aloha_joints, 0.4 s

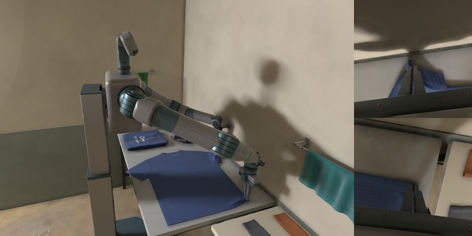R joints 72 38 -107 71 -97 57 -147, 669 -336 24, 3 0 -100, 7 -100 0, 4. L joints 55 19 -68 65 48 -76 47, 738 151 40, 19 1 -98, 7 -100 0, 4. Torso joints 848. Base. Camera -20 -1238 900, 27 89 -36, 96 -28 2
[0.958, 0.326, -1.192, 1.129, 0.840, -1.318, 0.823, 0.03, 1.252, 0.664, -1.864, 1.231, -1.687, 1.002, -2.571, 0.03, 0.848, 0.000, 0.000, 0.000]

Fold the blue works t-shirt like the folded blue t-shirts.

[0.963, 0.389, -1.180, 1.321, 0.825, -1.420, 0.920, 0.02, 1.281, 0.726, -1.872, 1.361, -1.757, 0.982, -2.482, 0.03, 0.848, 0.000, 0.000, 0.000]
